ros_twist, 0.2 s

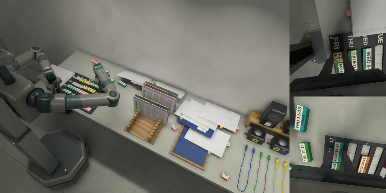R 574 -257 31, 0 0 -100, -100 0 0, 35. L 334 40 31, 0 1 -100, 100 0 0, 35. Base. Camera -301 -1143 1387, 56 29 -77, 48 -88 2

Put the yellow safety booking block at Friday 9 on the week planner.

right_twist: {linear: {x: 0.000, y: 0.000, z: 0.000}, angular: {x: 0.00, y: 0.00, z: 0.00}}
right_gripper: {position: 0.025}
left_twist: {linear: {x: 0.000, y: 0.000, z: 0.000}, angular: {x: 0.00, y: 0.00, z: -0.02}}
left_gripper: {position: 0.000}
cmd_vel: {linear: {x: 0.000, y: 0.000}, angular: {z: 0.00}}
